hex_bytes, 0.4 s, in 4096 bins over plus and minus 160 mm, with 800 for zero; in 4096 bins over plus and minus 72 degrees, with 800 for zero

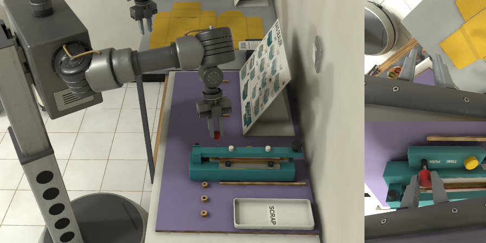R 61 1051 1155, 7 94 -33, 98 0 20, 21. L -216 988 1783, 0 100 0, 82 0 57, 28. Base. Camera 1973, -4 65 76, 100 6 0

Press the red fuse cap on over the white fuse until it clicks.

79A7F69078027EC800FFF800800800800800800BE0800800800
